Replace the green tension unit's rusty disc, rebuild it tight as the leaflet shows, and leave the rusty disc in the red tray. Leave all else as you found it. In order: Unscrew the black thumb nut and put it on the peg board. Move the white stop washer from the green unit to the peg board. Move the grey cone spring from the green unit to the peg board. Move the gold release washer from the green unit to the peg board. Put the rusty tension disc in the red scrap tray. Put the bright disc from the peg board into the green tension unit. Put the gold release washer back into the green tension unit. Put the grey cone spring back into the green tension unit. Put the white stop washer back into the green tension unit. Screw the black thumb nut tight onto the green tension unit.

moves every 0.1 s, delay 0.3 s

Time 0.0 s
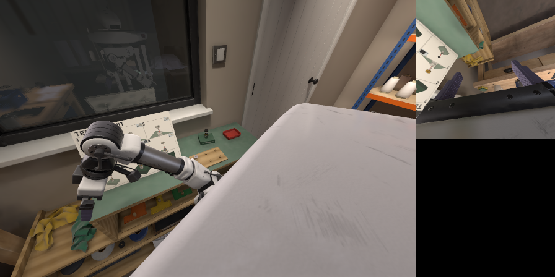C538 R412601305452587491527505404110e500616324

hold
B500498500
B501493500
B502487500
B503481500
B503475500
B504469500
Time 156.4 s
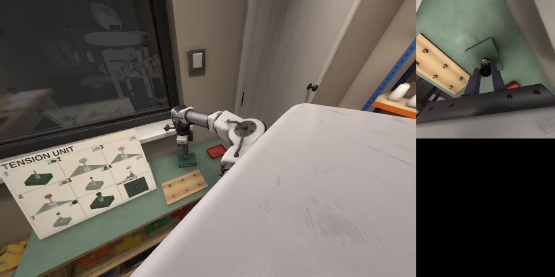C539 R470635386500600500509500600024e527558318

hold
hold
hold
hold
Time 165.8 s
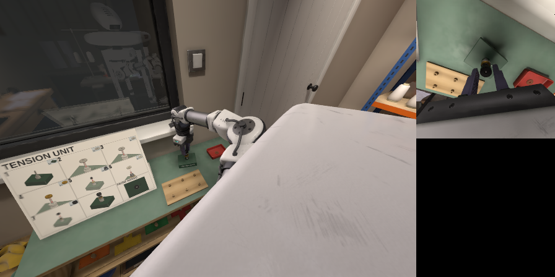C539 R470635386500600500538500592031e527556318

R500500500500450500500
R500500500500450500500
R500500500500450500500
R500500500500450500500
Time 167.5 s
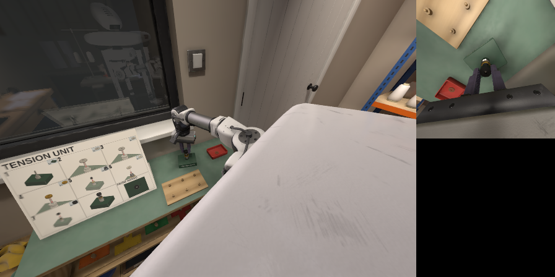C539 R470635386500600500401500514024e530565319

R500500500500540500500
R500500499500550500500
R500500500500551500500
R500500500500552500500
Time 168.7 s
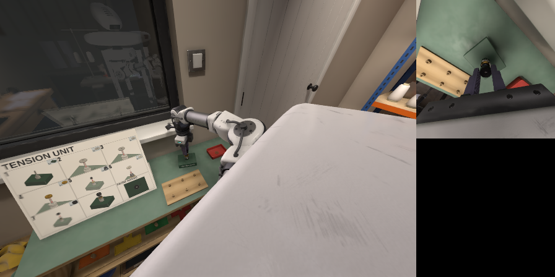C539 R470635387501600500527500596024e527558319

hold
R500500500500501501514
R500500500500501501511
hold
hold
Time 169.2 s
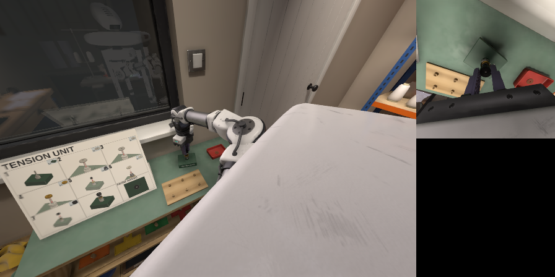C539 R470635386501600500543499590023e527556318

hold
hold
hold
hold
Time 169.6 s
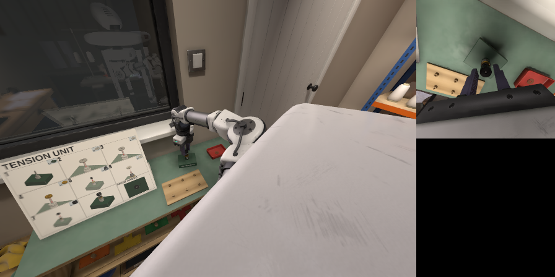C539 R470635386500600500544500590034e527557318

R500494499
R500489499
R500491500e504506500
Re508519502
Re508526504
Re507525503
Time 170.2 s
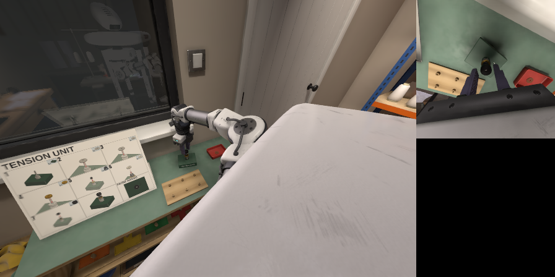C539 R470633386500600500544500590034e527555318

R501493495502498500526e510516499
R502481487505494499500
R503474478508490499500
R503474472510487499500e529487477
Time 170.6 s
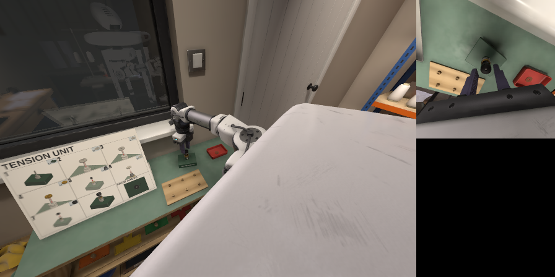C539 R470632386500600500544500590034e530565319

R503475470511485500500e530491475
R503476470511485500500
R503479473510488499500
R502484479507491499500
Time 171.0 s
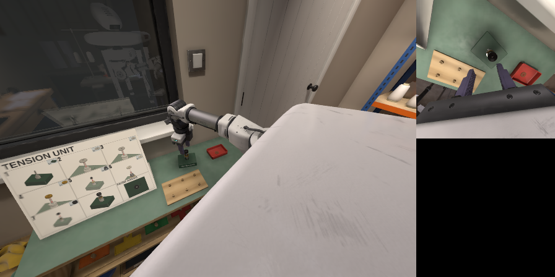C539 R471623378500599512532489594056e540561312

R501491487504494500500
R501496495
R501499499500499500500
hold
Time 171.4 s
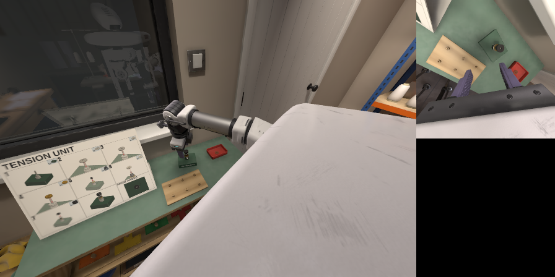C539 R473613367497596526514474596060e550556301

hold
hold
hold
hold
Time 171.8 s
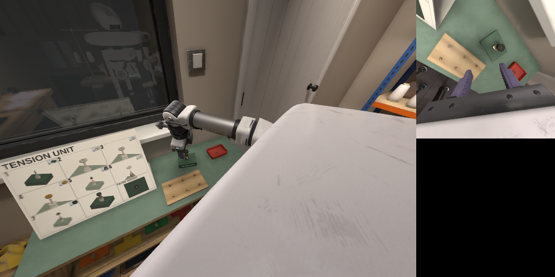C539 R473612365496596528511473596060e552556300

hold
hold
hold
hold
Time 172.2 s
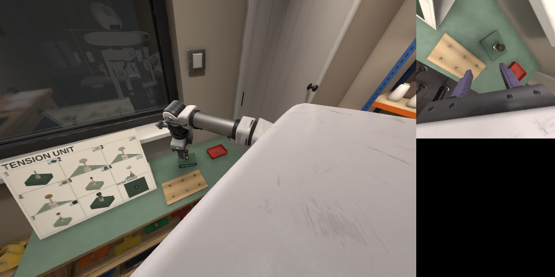C539 R473612365496596527511473596060e552556300

hold
hold
hold
hold
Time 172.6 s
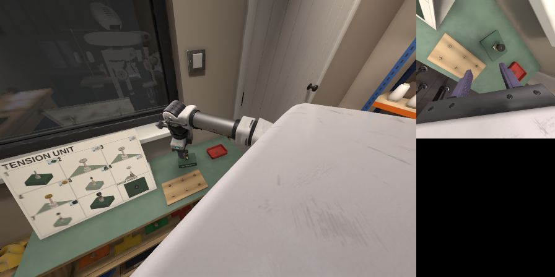C539 R473612365496596527511473596060e552556300

done
